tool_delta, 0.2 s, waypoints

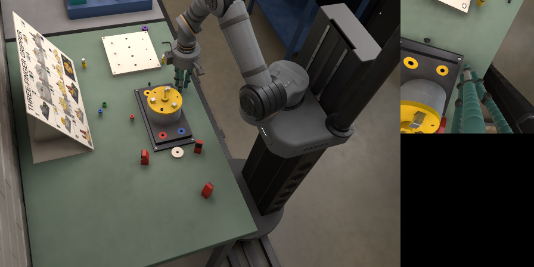R 65 1110 968, 0 100 0, 16 0 99, 22. Base. Camera 1138, 10 82 56, 99 -12 0

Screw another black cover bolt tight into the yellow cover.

R500500503500500500500 B500500500
